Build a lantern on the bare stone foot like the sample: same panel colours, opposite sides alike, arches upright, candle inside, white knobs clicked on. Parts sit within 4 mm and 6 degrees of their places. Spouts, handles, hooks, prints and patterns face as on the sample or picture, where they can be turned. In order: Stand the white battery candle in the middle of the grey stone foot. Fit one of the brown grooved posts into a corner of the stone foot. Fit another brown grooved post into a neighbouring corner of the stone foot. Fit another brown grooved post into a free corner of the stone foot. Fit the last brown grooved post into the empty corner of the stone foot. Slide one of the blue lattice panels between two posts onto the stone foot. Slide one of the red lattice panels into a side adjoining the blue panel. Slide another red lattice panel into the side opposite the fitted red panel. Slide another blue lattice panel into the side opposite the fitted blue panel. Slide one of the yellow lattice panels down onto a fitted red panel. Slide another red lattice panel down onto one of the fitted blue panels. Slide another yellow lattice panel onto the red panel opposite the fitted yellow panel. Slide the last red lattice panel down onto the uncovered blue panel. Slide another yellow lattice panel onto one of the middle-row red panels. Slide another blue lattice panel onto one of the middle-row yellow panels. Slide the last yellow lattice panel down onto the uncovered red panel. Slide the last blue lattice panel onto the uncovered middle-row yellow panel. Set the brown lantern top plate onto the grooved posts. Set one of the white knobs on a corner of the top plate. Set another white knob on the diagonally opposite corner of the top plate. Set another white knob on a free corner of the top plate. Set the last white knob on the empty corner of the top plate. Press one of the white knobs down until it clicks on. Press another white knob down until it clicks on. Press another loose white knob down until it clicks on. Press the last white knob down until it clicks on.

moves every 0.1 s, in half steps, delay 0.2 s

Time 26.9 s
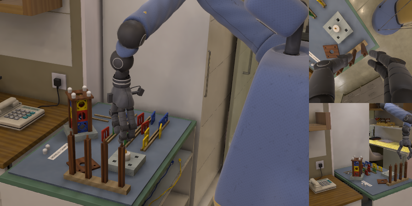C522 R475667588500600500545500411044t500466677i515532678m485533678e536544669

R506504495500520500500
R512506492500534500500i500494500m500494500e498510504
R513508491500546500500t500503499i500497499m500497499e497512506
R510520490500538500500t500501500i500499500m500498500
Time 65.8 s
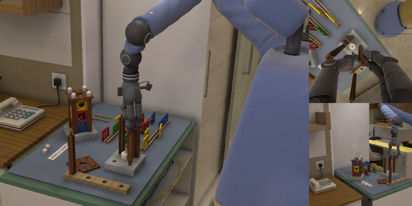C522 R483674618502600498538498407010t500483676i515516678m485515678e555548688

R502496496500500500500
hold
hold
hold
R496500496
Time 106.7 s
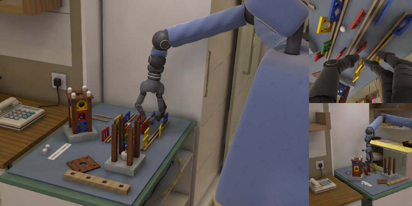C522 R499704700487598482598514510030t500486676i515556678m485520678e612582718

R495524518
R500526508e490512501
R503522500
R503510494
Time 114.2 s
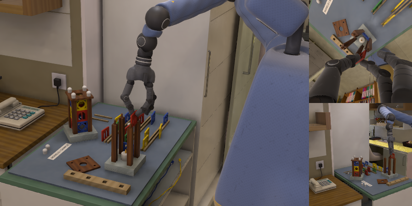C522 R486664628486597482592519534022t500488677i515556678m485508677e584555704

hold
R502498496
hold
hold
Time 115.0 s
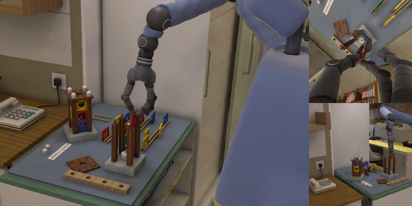C522 R486664628485597482592520534022t500488677i515556678m485508677e585556705

R499534496500500497500e489516502
R499546496499500496500e483526505
R500558497499500496500e480536508
R501562499499500496500e480538508
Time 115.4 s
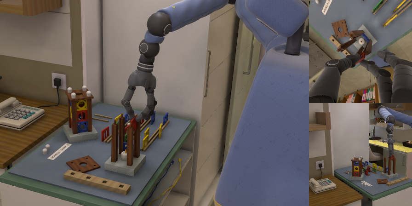C522 R486671628484597483592521534022t500488677i515556678m485508677e584558706

R503568497
R501568499
R502562496
R502552496
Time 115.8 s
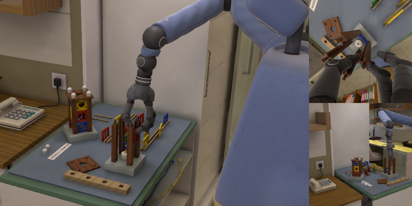C522 R487685628487597482592519534022t500488677i515556678m485508677e579565707

R500538497
R501524499
R500510497
hold
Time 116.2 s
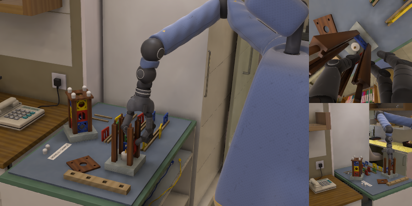C522 R487696628487597482592519534022t500488677i515556678m485508677e576573708

hold
hold
hold
hold
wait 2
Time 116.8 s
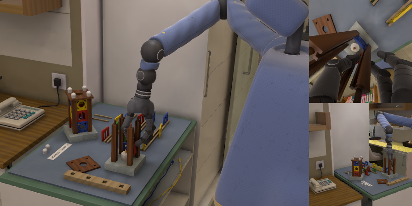C522 R487697628486597482592519534022t500488677i515556678m485508677e576575708

Rt500496500m500512501
Rt500494500m500510500
Rt500493500m500509499
Rt500498500m500509501
Rt500502500m500505501
Rt500504500m500502502
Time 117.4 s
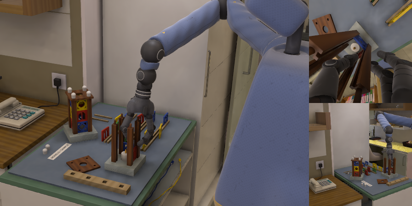C522 R487697628486597482592519534031t500483677i515556678m485517676e576575708

hold
hold
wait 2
R499494496e500492497
R497488497e499492496
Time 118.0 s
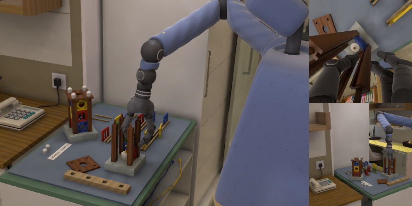C522 R487697628486597482592519534030t500486677i515556678m485521678e576575708

R499478499e506488497
R501468499e510488499
R502448496e514478498
R502426496e520462495
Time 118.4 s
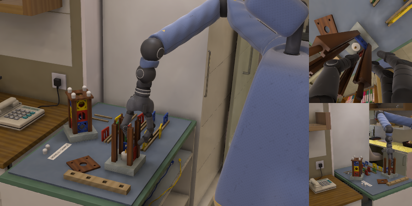C522 R486694628486597482592519534030t500486677i515556678m485521678e576572708

R500410497e524450491
R500402497
R501398499500502497500
R501406507502510496500
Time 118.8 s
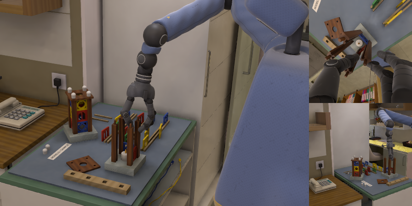C522 R486678628486597482592519534030t500486677i515556678m485521678e580564706

R500444530500534492500e521474496
R501488557498560486500e518498505
R502520578499580482500e514516512
R503534588501592480500e507526513
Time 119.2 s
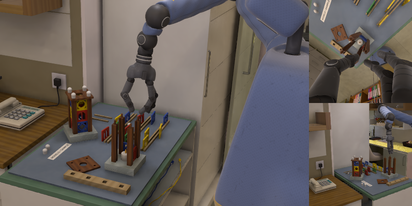C522 R487663631487598484596517523030t500486677i515556678m485521678e585554704

R503536591502598482500e507528513
R503534591503598483500e504528513
R504536592506598486500e502528511
R504538592507598487500e497500500
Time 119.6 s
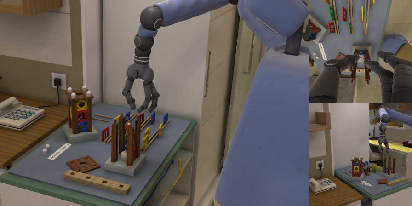C522 R487670652493599491587502451030t500486677i515556678m485521678e588558707

R503536591510598490500e494494497
R503534591512598492500e491514503
R506538591511598495500e494530508
R504538592513598496500e487514501
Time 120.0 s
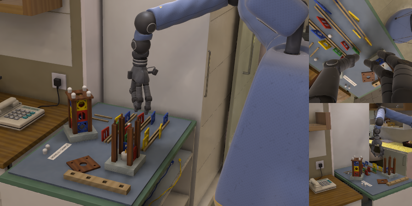C522 R488678673498600499533500406030t500486677i515556678m485521678e588560707

R504536592514598498500e482502495
R503534591516598499500e483512499
R503534591518598502500e484532507
R504536589518596505500e483540508
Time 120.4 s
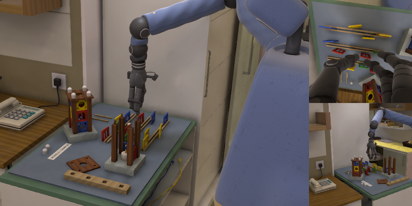C522 R489686691503600506470507405030t500486677i515556678m485521678e585563708

R503534585518590505500e484538507
R502532575517580506500e483538505
R500534558517562506500
R500538538513544505500
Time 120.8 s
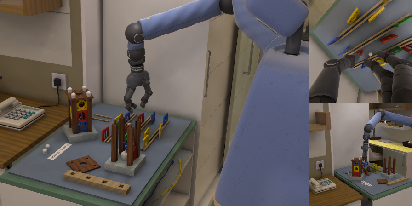C522 R490695713510599514411515456030t500486677i515556678m485521678e583569709

R501534518508524503500
R501526504504508502500
R500512500
R500502497
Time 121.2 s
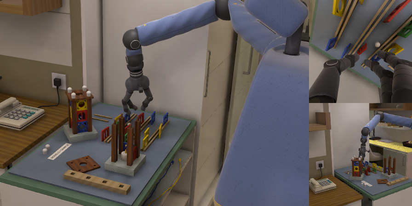C522 R490702721512598518403515483030t500486677i515556678m485521678e580576710

hold
hold
R500498497
hold
hold
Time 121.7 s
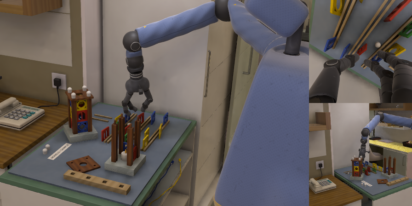C522 R490704721511598519402515484030t500486677i515556678m485521678e580577710

hold
R502500487
R503504480
R503516480
R502526484
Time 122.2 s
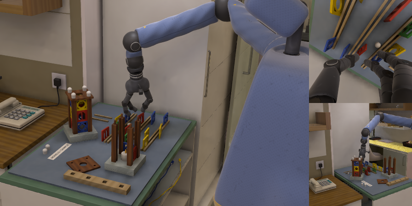C522 R490704721511598519402515484030t500486677i515556678m485521678e579577710

R500526492e490518501
R497518497e489514500
R497508500e494508500
hold
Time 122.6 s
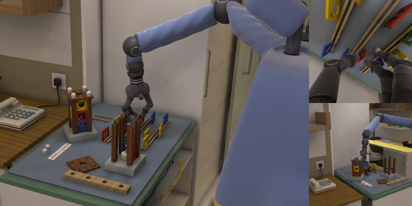C522 R491710718512598519402515483030t500486677i515556678m485521678e578580710

R500498497
hold
hold
hold
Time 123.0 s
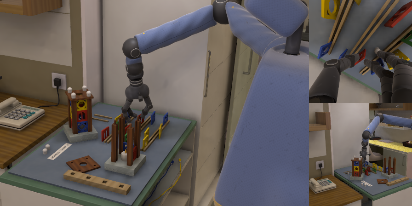C522 R490711718511598519402515484030t500486677i515556678m485521678e578580710

Rt500502499m500488498
hold
Rt500502500
hold
Rm500498500
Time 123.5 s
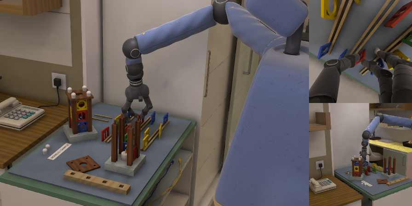C522 R490711718511598519402515484025t500487676i515556678m485513677e577580710

Rt500501500m500497500
Rt500502499m500495500
Rm500494500
Rm500494499
Rt500503499m500495498
Rt500504498m500497496
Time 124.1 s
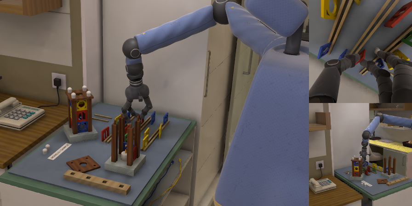C522 R490711718511598519402515484022t500488677i515556678m485508678e577580710

hold
R500494497
R500484497
R502472496
